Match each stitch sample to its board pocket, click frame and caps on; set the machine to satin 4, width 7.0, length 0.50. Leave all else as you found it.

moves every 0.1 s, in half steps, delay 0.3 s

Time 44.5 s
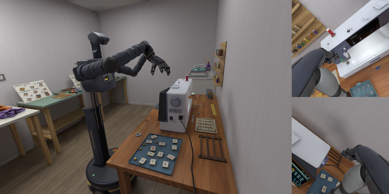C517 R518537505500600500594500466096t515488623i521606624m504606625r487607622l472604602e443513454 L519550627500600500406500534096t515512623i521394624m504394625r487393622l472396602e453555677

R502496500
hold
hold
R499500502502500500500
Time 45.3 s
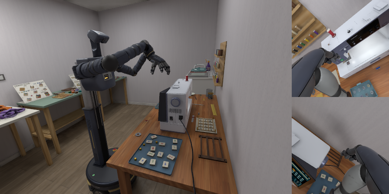C517 R518536505500600501594501466096t515488623i521606624m504606625r487607622l472604602e443511454 L519550627500600500406500534096t515512623i521394624m504394625r487393622l472396602e453554676

R486524561547504509500
R483522568557506513500e499546494
R479516575566508517500e496552493 Le502500500
R476506580575512523500e494562493
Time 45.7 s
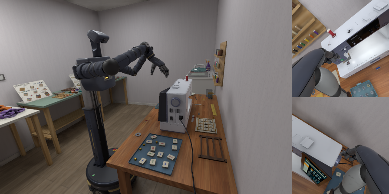C517 R516541517495596529593515466096t515488623i521606624m504606625r487607622l472604602e444519454 L519550627500600500406500534096t515512623i521394624m504394625r487393622l472396602e453554676

R471492579585516529500
R469478571591520536500
R473462558595524545500
R477446542601524554500
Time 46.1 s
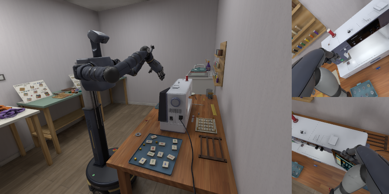C517 R510542535486565574585546475096t515488623i521606624m504606625r487607622l472604602e443531452 L519550627500600500406500534096t515512623i521394624m504394625r487393622l472396602e453554676

R484434518605524562500
R491426490609524569500e459590501
R499424459613522576500
R507426426617516577500
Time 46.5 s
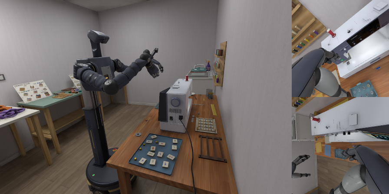C517 R505528546491494599557581510096t515488623i521606624m504606625r487607622l472604602e438550453 L519550627500600500406500534096t515512623i521394624m504394625r487393622l472396602e453554676

R512432394621512576500
R514442367622508574500
R510458341625506569500
R501478321630504562500
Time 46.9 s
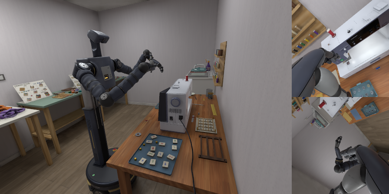C517 R508510530528426561517566573096t515488623i521606624m504606625r487607622l472604602e427569454 L519550627500600500406500534096t515512623i521394624m504394625r487393622l472396602e453554676

R489506307630504554500
R478538304626506548500
R466570311622506545500
R453596326617504542500
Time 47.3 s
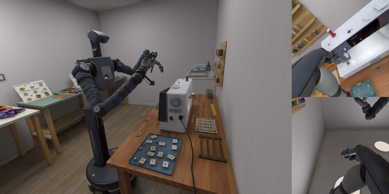C517 R510505490567428485505485599096t515488623i521606624m504606625r487607622l472604602e411587461 L519550627500600500406500534096t515512623i521394624m504394625r487393622l472396602e453554676

R440616350612504539500e412546552
R429628375605504535500e412540556
R419636402594504533500e414532555 L498500500
R415636426584506534500e415524551
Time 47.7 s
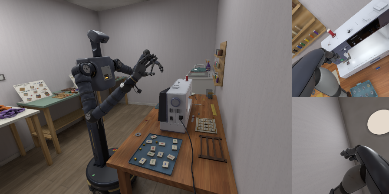C517 R504522456582478446521425562096t515488623i521606624m504606625r487607622l472604602e397596467 L519550627500600500406500534096t515512623i521394624m504394625r487393622l472396602e453554676

R411630445574508534500e418514546
R412622459563510532500e423506539
R415614469551510531500e427500532
R416602475540510532500e432496524
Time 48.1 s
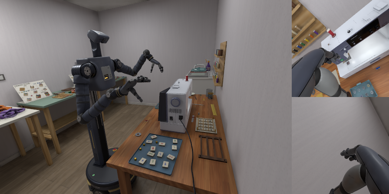C517 R484556435577542451546411497096t515488623i521606624m504606625r487607622l472604602e373603479 L519550627500600500406500534096t515512623i521394624m504394625r487393622l472396602e453554676

R421590478532510530500e438492517
R428576484525510527500e447490512
R437562486520508524500e457488508
R448550490515506521500
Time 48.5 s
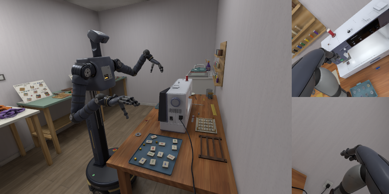C517 R466580430561571464563429468096t515488623i521606624m504606625r487607622l472604602e358602484 L519550627500600500406500534096t515512623i521394624m504394625r487393622l472396602e453554676

R459538493510504516500
R470526495507504513500
R481514496
hold
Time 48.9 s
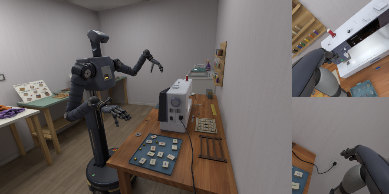C517 R455591428549582470570443458096t515488623i521606624m504606625r487607622l472604602e351600485 L519550627500600500406500534096t515512623i521394624m504394625r487393622l472396602e453554676

R498500500500500502500
hold
hold
hold
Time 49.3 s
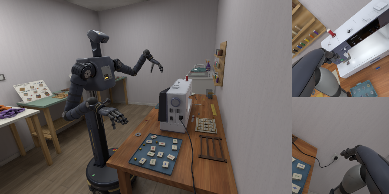C517 R451594427545585472572447455096t515488623i521606624m504606625r487607622l472604602e348599485 L519550627500600500406500534096t515512623i521394624m504394625r487393622l472396602e453554676

L502500500
L505498497499500496500
L512496491499502494500
L519496485498502490500
L524494480495504487500
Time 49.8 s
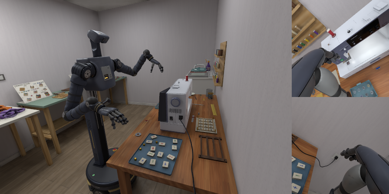C517 R451593427545585472572447455096t515488623i521606624m504606625r487607622l472604602e348599485 L519549627501600500406501534096t515512623i521394624m504394625r487393622l472396602e453554676

L529490475494504483500
L536488471493506479500e505500497
L541486464493506477500
L544480459494508473500
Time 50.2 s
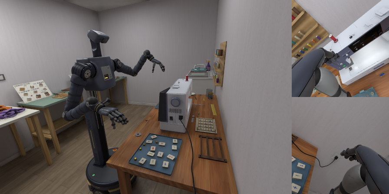C517 R451593427545585472572447455096t515488623i521606624m504606625r487607622l472604602e348599485 L525548622510599497407510536096t515512623i521394624m504394625r487393622l472396602e454555675

L545476454493510469500e514506489
L548472450490512465500e510504491
L546466444491512461500e514504489
L543458438490514459500e516504488
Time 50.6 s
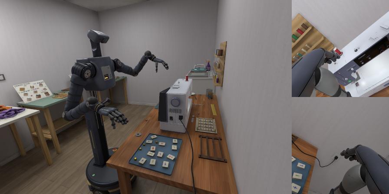C517 R451593427545585472572447455096t515488623i521606624m504606625r487607622l472604602e348599485 L535544614528596491414529541096t515512623i521394624m504394625r487393622l472396602e457555674

L537454432491518455500e517504486
L532450427491520453500e517504486
L522444421490522451500e521502483
L513440417491524447500e521500483
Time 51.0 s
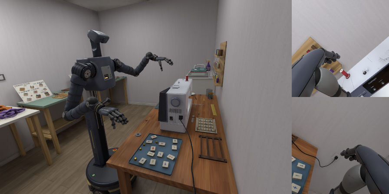C517 R451593427545585472572447455096t515488623i521606624m504606625r487607622l472604602e348599485 L545535601553583481431555547096t515512623i521394624m504394625r487393622l472396602e461555671

L504438415495526444500e523498482
L493436411498528439500e524496482
L483436410501530434500e528492479
L470438408506530429500e529492477
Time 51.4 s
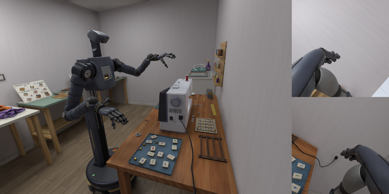C517 R451593427545585472572447455096t515488623i521606624m504606625r487607622l472604602e348599485 L550522583575557467465577553096t515512623i521394624m504394625r487393622l472396602e465554667

L460442409511530423500e533486474
L452450409517528416500
L445462408523526408500
L440476409530524400500e539458474
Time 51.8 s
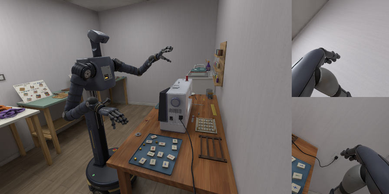C517 R451593427545585472572447455096t515488623i521606624m504606625r487607622l472604602e348599485 L545507563586517451518579559096t515512623i521394624m504394625r487393622l472396602e472552663

L435496415533524398500e538456470
L432518422535526397500e535452473
L431538432538528399500e531444476
L433558444540530400500e529442475
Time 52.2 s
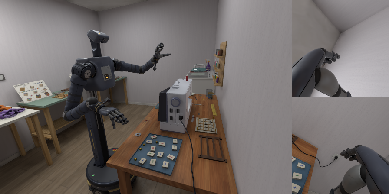C517 R451593427545585472572447455096t515488623i521606624m504606625r487607622l472604602e348599485 L531500543571472435571532563096t515512623i521394624m504394625r487393622l472396602e480544657

L440576457543534404500e527438473
L454588470546536407500e524434472
L470594485549536410500e522434470
L488592501550534416500e516430472
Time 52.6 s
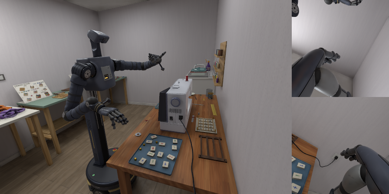C517 R451594427545585472572447455096t515488623i521606624m504606625r487607622l472604602e348599485 L517508531531456416581466548096t515512623i521394624m504394625r487393622l472396602e485536653

L505586513551532420500e512430473
L520572524552528426500e508432473
L535558533552526432500e506436472
L545544541549522439500e502436473
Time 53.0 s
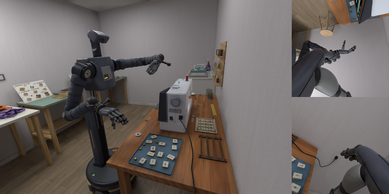C517 R451594427545585472572447455096t515488623i521606624m504606625r487607622l472604602e348599485 L511532529482490402540408502096t515512623i521394624m504394625r487393622l472396602e490519646

L552532545546518444500e497442478
L554518547543514449500e497448478
L557506548543512455500e493450481
L554496547538510460500e492452483
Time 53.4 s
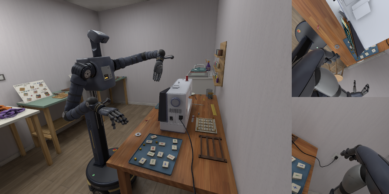C517 R451594427545585472572447455096t515488623i521606624m504606625r487607622l472604602e348599485 L518543536471531409498405468096t515512623i521394624m504394625r487393622l472396602e490509642

L550490546535508465500e490458486
L543486543530504470500e491466490
L535484537525502476500e492472492
L528484530522502480500
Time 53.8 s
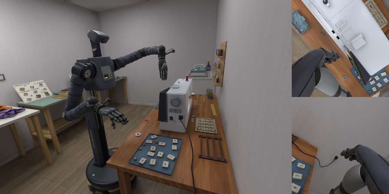C517 R451594427545585472572447455096t515488623i521606624m504606625r487607622l472604602e348599485 L531545549481567428463427442096t515512623i521394624m504394625r487393622l472396602e488496637

L522486524517502486500
L516490515510500491500
L508496506505500495500
L502500501501500498500
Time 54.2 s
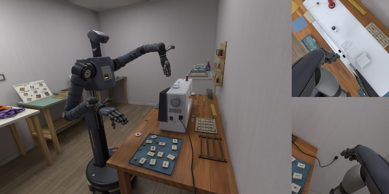C517 R451594427545585472572447455096t515488623i521606624m504606625r487607622l472604602e348599485 L538542557490580441452444432096t515512623i521394624m504394625r487393622l472396602e487491636

hold
hold
hold
B505500501
B514500504
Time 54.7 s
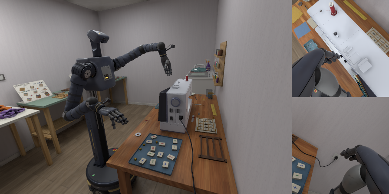C517 R451593427545585472572447455096t515488623i521606624m504606625r487607622l472604602e348599485 L540542558492582443451447431096t515512623i521394624m504394625r487393622l472396602e487491636

B527500508
B538500512
B549501514
L508504498 B556501517
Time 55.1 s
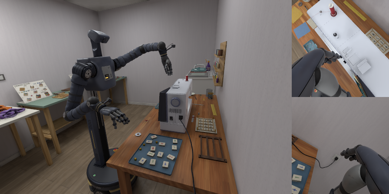C517 R457593426546585472572447456096t515488623i521606624m504606625r487607622l472604602e354599483 L543541558493582443451447430096t515512623i521394624m504394625r487393622l472396602e491491635

B562501517
B565501518
B566501519
B564501519
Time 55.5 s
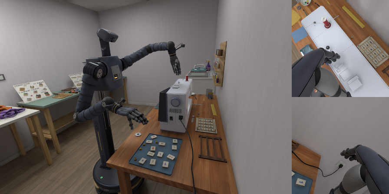C517 R486593422546585475575447459096t515488623i521606624m504606625r487607622l472604602e380599474 L567542558496582443455447428096t515512623i521394624m504394625r487393622l472396602e510491633

B560501517
B554501515
B546501513
B535500510
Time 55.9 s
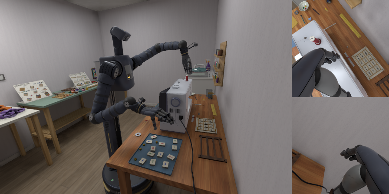C517 R520594420547585477577447464096t515488623i521606624m504606625r487607622l472604602e410599466 L593542559498582442459447426096t515512623i521394624m504394625r487393622l472396602e531491631

B523500505
B511500503
hold
hold
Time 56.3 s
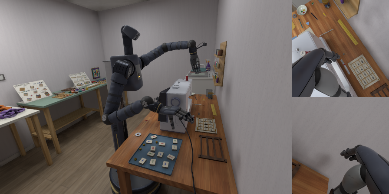C517 R539594419548585479578448466096t515488623i521606624m504606625r487607622l472604602e428599462 L608542561500582442461447425096t515512623i521394624m504394625r487393622l472396602e544491630

hold
hold
hold
hold
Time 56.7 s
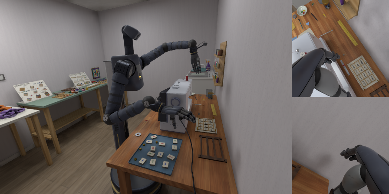C517 R539593419548585479578447466096t515488623i521606624m504606625r487607622l472604602e429599461 L607542561501582442461447425096t515512623i521394624m504394625r487393622l472396602e545491631

Li499500500m500513500r500505501
Li496500500m500539491r500528499l501515506
Li495500500m501556468r501560477l505546502
Li496500500m502546454r502558452l507563477
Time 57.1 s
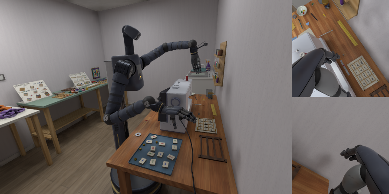C517 R539594419548585479578447466096t515488623i521606624m504606625r487607622l472604602e429599462 L608542561501582442462447424096t515512623i521394624m504397625r487394622l472396602e545491631

Lm502522461r505533448l506546454
Lr503507469l504518458
Lm500501493r500500489l500500480
Lm500500498r500500497l501500496
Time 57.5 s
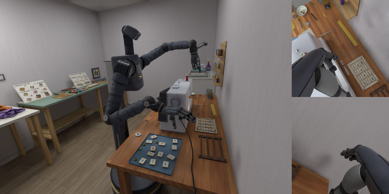C517 R539594419548585479578447466096t515488623i521606624m504606625r487607622l472604602e429599462 L608542561500582442462447424072t515512623i516395624m506456581r490460578l478461582e545491631

Ll501499497 B500500499
Ll501500498 B500500494
B500500486
B500500477
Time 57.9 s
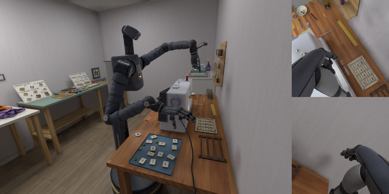C517 R539593419548585479578447466096t515488623i521606624m504606625r487607622l472604602e429599462 L608542561501582442461447425072t515512623i516395624m506456575r490460567l479462561e545491631

R498500498 L500500496 B500500469
B500500461
R498500498 B500500453
B500500446
